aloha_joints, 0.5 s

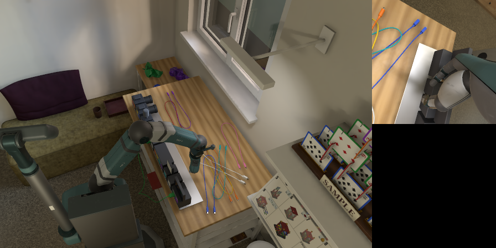R joints 82 32 100 57 116, 150 -480 974, 55 -6 -83, -77 35 -54, 13, tips 15 27 124, 15 67 126, 6 43 74. Torso joints 670. Base. Camera -691 -133 2351, 63 -22 -75, -29 -96 4
[1.434, 0.558, 1.753, 0.995, 2.030, 0.14, 0.015, 0.027, 0.124, 0.015, 0.067, 0.126, 0.006, 0.043, 0.074, 0.670, 0.000, 0.000, 0.000]

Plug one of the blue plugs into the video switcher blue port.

[1.590, 0.745, 1.467, 1.282, 2.436, 0.13, 0.015, 0.027, 0.125, 0.016, 0.067, 0.125, 0.006, 0.043, 0.074, 0.670, 0.000, 0.000, 0.000]
